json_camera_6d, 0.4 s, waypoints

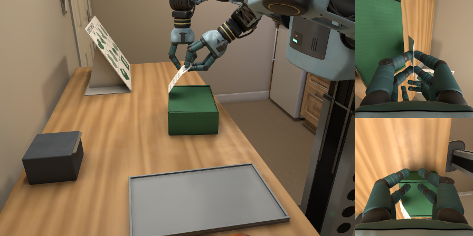R 20 -197 1075, 2 90 44, 100 -3 1, 15, tips 19 -15 131, 19 16 131, -19 15 131, -19 -15 131. L 38 -170 934, -76 60 27, -65 -67 -35, 0, tips 19 6 130, 19 -6 130, -19 -6 130, -19 5 131. Base. Camera 1322, -2 -90 -44
{"right": {"position": [0.020, -0.197, 1.075], "rotation": [-0.022, -0.442, 0.897, 1.000, -0.028, 0.011], "gripper": 0.015, "thumb": [0.019, -0.015, 0.131], "index": [0.019, 0.016, 0.131], "middle": [-0.019, 0.015, 0.131], "ring": [-0.019, -0.015, 0.131]}, "left": {"position": [0.038, -0.170, 0.934], "rotation": [0.029, 0.439, -0.898, -0.652, -0.672, -0.350], "gripper": 0.000, "thumb": [0.019, 0.006, 0.130], "index": [0.019, -0.006, 0.130], "middle": [-0.019, -0.006, 0.130], "ring": [-0.019, 0.005, 0.131]}, "base": [0.000, 0.000, 0.000]}

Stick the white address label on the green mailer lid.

{"right": {"position": [0.020, -0.196, 1.075], "rotation": [-0.022, -0.443, 0.896, 1.000, -0.028, 0.011], "gripper": 0.015, "thumb": [0.019, -0.016, 0.130], "index": [0.019, 0.016, 0.131], "middle": [-0.019, 0.015, 0.131], "ring": [-0.019, -0.015, 0.132]}, "left": {"position": [0.041, -0.170, 0.937], "rotation": [0.027, 0.442, -0.897, -0.656, -0.669, -0.350], "gripper": 0.000, "thumb": [0.019, -0.004, 0.125], "index": [0.019, 0.007, 0.123], "middle": [-0.019, 0.008, 0.123], "ring": [-0.019, -0.009, 0.123]}, "base": [0.000, 0.000, 0.000]}
